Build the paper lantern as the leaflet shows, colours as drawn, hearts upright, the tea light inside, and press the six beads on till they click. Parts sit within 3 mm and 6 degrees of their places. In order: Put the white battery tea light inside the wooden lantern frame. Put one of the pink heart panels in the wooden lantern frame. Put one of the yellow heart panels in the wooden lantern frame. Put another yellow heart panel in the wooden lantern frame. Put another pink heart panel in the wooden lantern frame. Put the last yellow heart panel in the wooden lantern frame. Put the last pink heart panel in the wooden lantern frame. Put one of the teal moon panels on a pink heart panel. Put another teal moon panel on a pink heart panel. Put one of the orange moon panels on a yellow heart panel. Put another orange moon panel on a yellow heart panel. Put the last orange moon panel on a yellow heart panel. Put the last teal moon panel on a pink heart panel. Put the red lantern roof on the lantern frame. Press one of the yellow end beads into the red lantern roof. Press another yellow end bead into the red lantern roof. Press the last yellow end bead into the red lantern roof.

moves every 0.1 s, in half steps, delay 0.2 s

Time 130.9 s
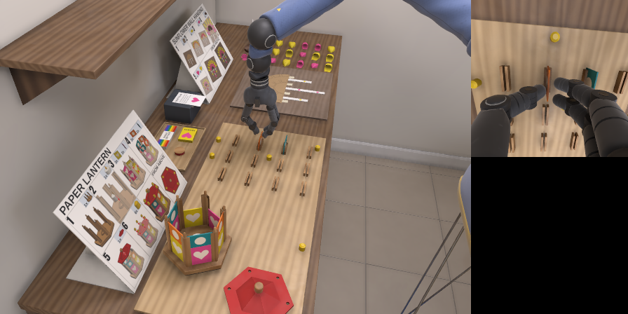C540 R526713543507600498596493474011t500483676i515516678m485516678e614581578

R500530498e494542506
R500526498e496538506
R502514498
hold
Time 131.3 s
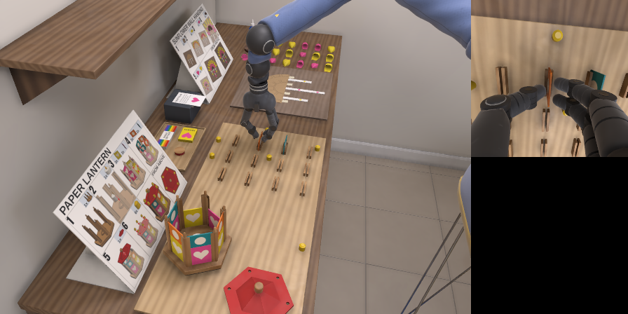C540 R526719543507600498597492475011t500483676i515516678m485516678e613587578

hold
hold
Rt500503501i500497501m500495500
Rt500504501i500496501
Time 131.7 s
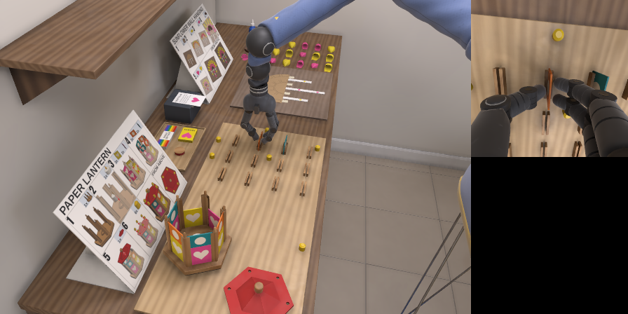C540 R526720543507600498597493475011t500483676i515516678m485516678e613588579

Rt500504500i500496500m500495500
Rt500506500i500494500m500494500
R500492498t500506500i500494500m500494500
R500474498t500502500
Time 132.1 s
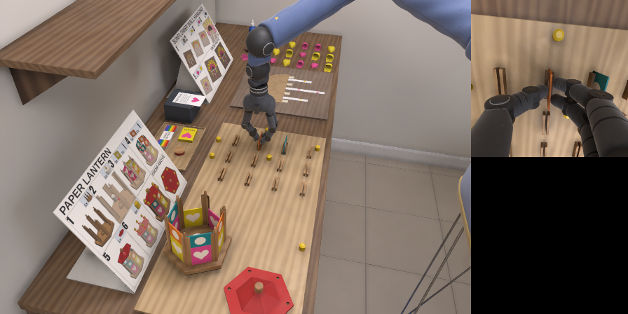C540 R526720543507600498597493475002t500487677i515512678m485511678e613588579

R498452492502502500500t500505497i500496498m500496498
R486436465502510500500t500510495i500493496m500492496
R470430436500520502500t500515492i500491494m500490494
R455438409500528502500t500514493i500491495e452478467
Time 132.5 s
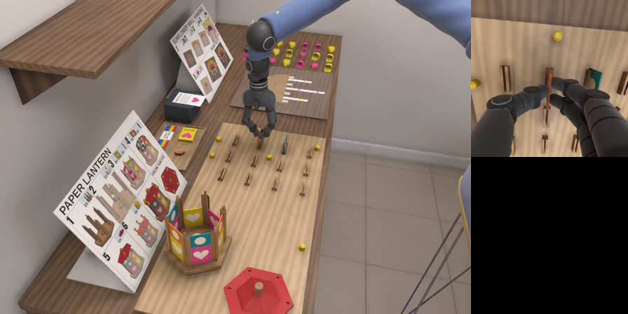C540 R525712540507600498596493472000t500488677i515510678m485509679e613584578

R446450395500532502500t500515494i500490496m500489496e437482458
R441454387500534502500t500514494m500489496e433488454
R443456389498534502500e435494454
R443456389498534502500e435494450
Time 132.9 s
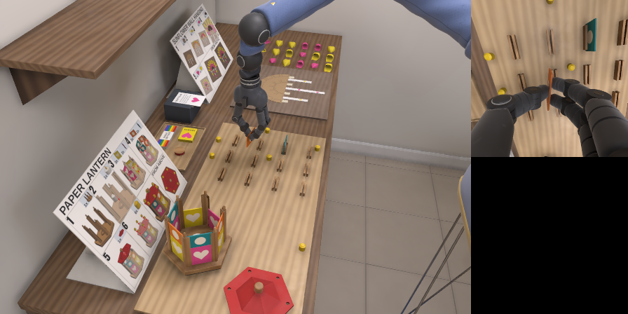C540 R513700519504600497587495451000t500490676i515510678m485509678e601579569

R443454389498534504500e437488446
R445454389498534504500e438464434
R445454389498534502500e440464431
R443454387496534502500e440482433
